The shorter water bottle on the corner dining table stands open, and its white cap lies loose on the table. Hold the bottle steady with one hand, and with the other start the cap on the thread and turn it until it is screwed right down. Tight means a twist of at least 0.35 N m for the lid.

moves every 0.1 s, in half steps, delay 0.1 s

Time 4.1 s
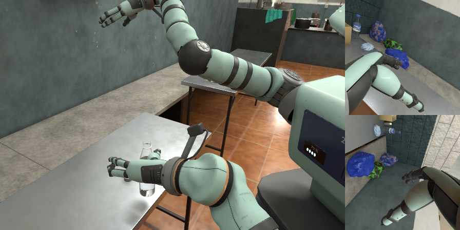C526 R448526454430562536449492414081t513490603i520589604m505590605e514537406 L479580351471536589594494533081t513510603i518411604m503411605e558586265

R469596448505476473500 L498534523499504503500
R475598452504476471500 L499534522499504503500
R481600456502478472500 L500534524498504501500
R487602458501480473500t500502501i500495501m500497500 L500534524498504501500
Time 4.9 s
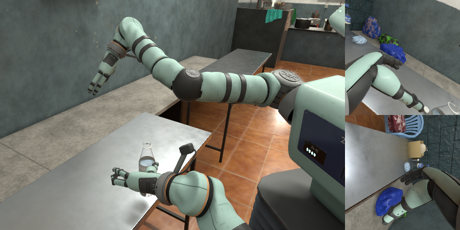C526 R438573433452586518482511402073t513495604i520579606m505583605e510556403 L478597362476537590596496527081t513510603i518411604m503411605e557596273

R517608470496486473500t500506499i500498500m500495500 L506532526497504504500
R521608475496486473500t500503498i500499500m500497500 L508532527497504504500
R527608476494486472500t500502501i500494500m500494500 L509530529498504501500
R532608478494488472500t500499500i500499500m500498500 L507530530498504501500
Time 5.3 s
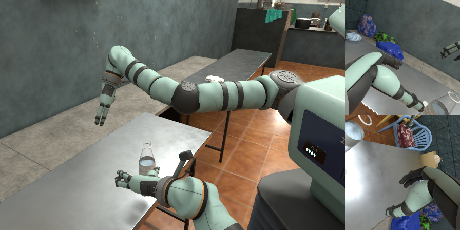C526 R441599427469595511496510401056t513505605i520574606m505575605e510566404 L479605369479539590597498523081t513510603i518411604m503411605e556600278

R537606480493490475500t500508500i500497500m500496500 L509530529498506501500
R540602481493490475500t501520497i500493500m500492499 L512528530498506501500
R538586487494492478500t502531493i499487498m500487497 L510522526499504503500
R535568490494496483500t500496500i500502500m500502500 L508518521499502503500
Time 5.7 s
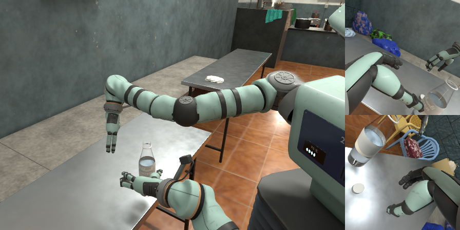C526 R449624422489599503507504400045t513512605i520569606m505570605e511578406 L480612376483540590598499519081t513510603i518411604m503411605e556604283

R527548492496498486500t499484501i500508500m500508501 L509512515498502501500
R520532495498498492500 L506508508
R512514497498498496500 L504502505
hold
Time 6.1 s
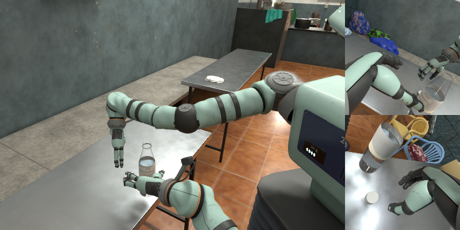C526 R455637420500600500510500400051t513508605i520572605m505572605e512584408 L481616380484541590598500518081t513510603i518411604m503411605e557606286

hold
hold
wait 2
R504494500 L503496496
R506490499 L505494496
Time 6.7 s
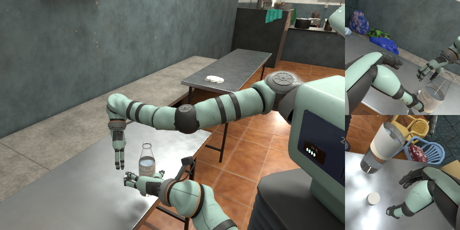C526 R455637420500600500510500400054t512506604i520573605m505573605e512584409 L481616380484541590598500518081t513510603i518411604m503411605e557606286

hold
hold
hold
L503496501
R505498497t500503500i500497500m500497500 L504496503t500498501i500502501m500503500
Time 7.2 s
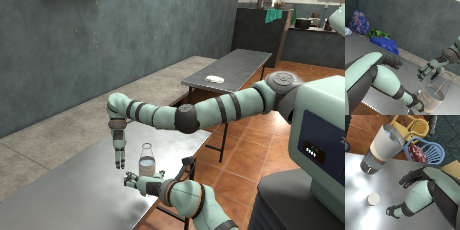C526 R455636420500600500510500400054t512506604i520573605m505573605e512584408 L482616379484541590598500518081t513510603i518411604m503411605e557606286

R509508500t500505500i500495500m500495500 L504506514507502501500t500496501m500501500
R513520500t500505500m500495500 L504516531517502503500t500484504i500510503m500506501
R516534501t500504500i500498500m500498500 L501526555524500504500t500497501i500503501m500503500
R519544502t501515498i500493499m500493498 L499532573527500505500t500488502i500507502m500504500
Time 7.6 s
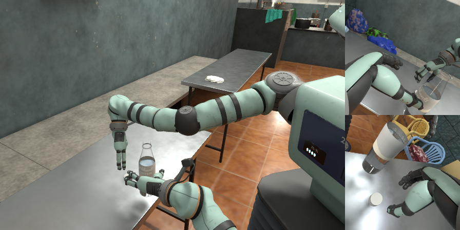C526 R457640420500600500510500400046t513510604i520568605m505568605e514587407 L482618385484533593599500517075t513503605i518416606m503414606e560613294

R518548505t500503500i500498500m500498500 L497530583525500506500t500505499i500497499m500500499
R515548504t501513498i500492499m500492498 L497526583520498504500t500497500i500501500m500502500e514516600
R512542501t500494501i500502501m500502501 L496520572512498503500t500488501i500507501m500505500e503498587
R508532498 L497512559507500501500t500502499i500499499m500503500e501490572
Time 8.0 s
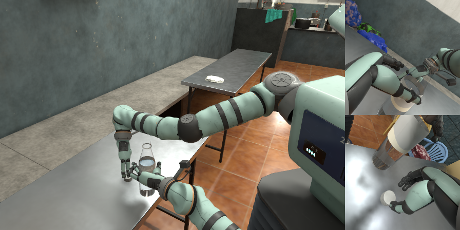C526 R460650421500600500510500400034t513518604i520564605m505565605e516593409 L481624401484517597599500517072t513501606i518418606m503416605e563617310

R505522497503500501500 L495506542t500503498i500496498m500505500e498488556
R505514497i500502500 L498502528t500507498i500489498m500505500e498488538
L502498514t500501499i500490498m500505500e499492522
R504498498 Lt500497500m500505500e500496509
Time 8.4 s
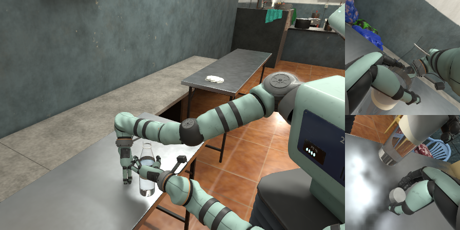C526 R460657421500600501510501400041t513513605i520566606m505566605e517597410 L479627411484514598599500516066t513500605i518421607m504421605e563616322

Lt500496500m500505500
Lm500505500
Lt500497500m500505500
Lt500497500m500505500
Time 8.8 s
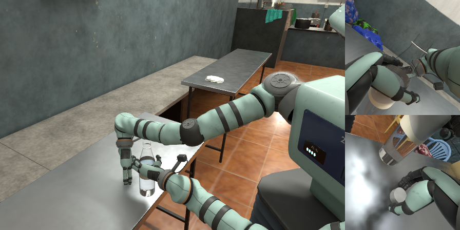C526 R460657421500600501510501400042t513512605i520567606m505567605e517597411 L479626412484514598599500517064t513497605i518413605m504427605e563615323

Lt500497500m500505500
Ri501500500 Lt500497500m500505500
Lt500497500m500505500
Lt500497500m500505500
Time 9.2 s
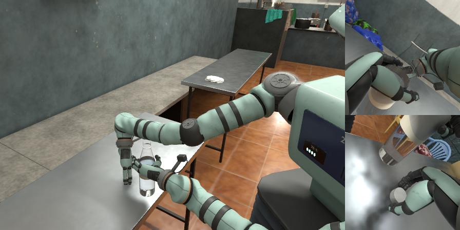C526 R460657421500600501510501400042t513512605i520567606m505567605e517597411 L479626412484514598599500517058t513494605i518413605m504433605e563615323

Lt500497500m500505500
Lt500497500m500505500
Ri500500499 Lt500497500m500505500
Lt500497500m500505500
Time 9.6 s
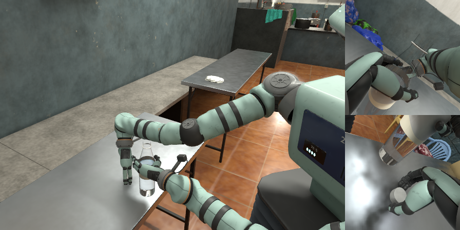C526 R460657421500600501510501400042t513512605i521567606m505567605e517597411 L479626412484514598599500517052t513491605i518413605m504439605e563615323

Rm501501500 Lt500497500m500501500
Rt500505500i499496501m500496500 Lt500497500
Rm500495500 Lt500497500
Rt500505500i500495501 Lt500497500
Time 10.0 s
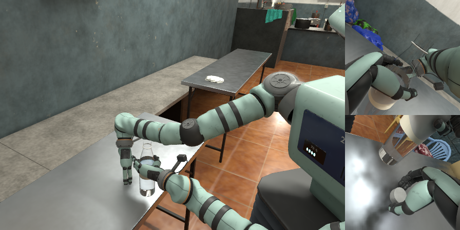C526 R460657421500600501510501400041t513513605i520566605m506567605e517597411 L479626412484514598599500517048t513488605i518413605m504441606e563615323

Rt500505500i500494500m500495500 Lt500496500
Rt500505500i500493500m500495500
Rt500505500i500493500m500495500 Lt500492498i500508502m500504498
Rt500502500i500493500m500498500 Lt501479494i499518503m500510497
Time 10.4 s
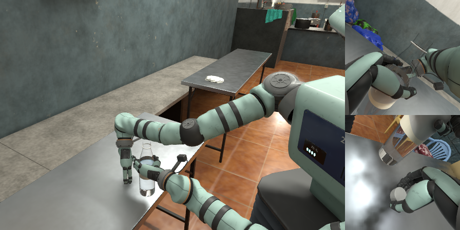C526 R460657421500600501510501400029t513519605i520560606m505560605e517597411 L479626412484514598599500517045t513485605i518413605m504441606e563615323

Ri500497499 Lt503467488i499527503m500514495
R502496499500500500500t500506499i499497499m500498499 Li499523501m500514495
Rt500511497i499496498m500496498 Lt502473490i500518499m500516494
R504496498t500510498m500497499
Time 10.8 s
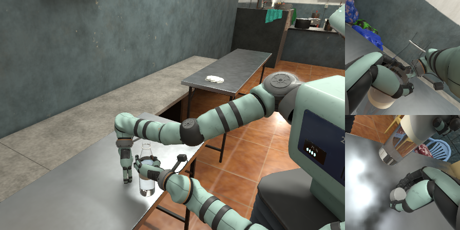C526 R460657421500600500510500400027t513518605i520557606m505559605e517597411 L479626412484514598599500517028t514477602i517428608m503444605e563615323

Rm500496499 Lt502473489i500512498m501515494
Li500508499
Rt501508498
hold
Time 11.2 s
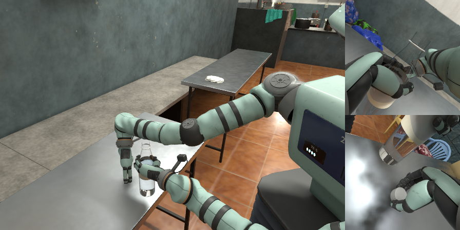C526 R460657421500600500510500400025t513520605i520557605m505559605e517597411 L479626412484514598599500517023t515475602i517434606m503444604e563615323

R502496499 Lt500475490
Re507516514
Re514530520
Rt501509498i500495499e516532524
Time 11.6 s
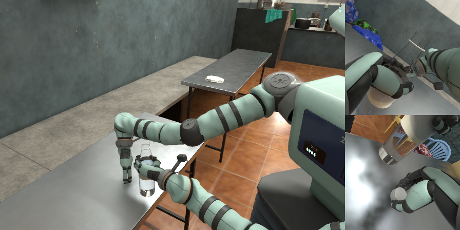C526 R460657421500600501510501400025t513520604i520557605m505559605e518599411 L479626412484514598599500517024t515475602i517434606m504444604e563615323

Rt501510498m500495499e516532530
Rt501511498i499494499e516530534
Re515526537
Re515524542
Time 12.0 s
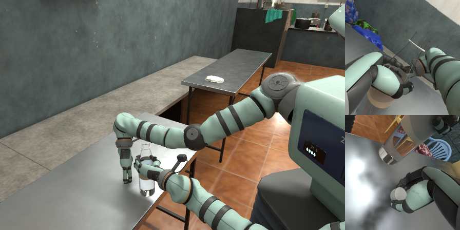C526 R460657421500600501510501401025t513520604i520557605m506559605e522607418 L479626412484514598599500517024t515475602i517434606m504444604e563616323

Re515520546
Re513516551 Lt499476491m500516494
Re512510554
Re510504555
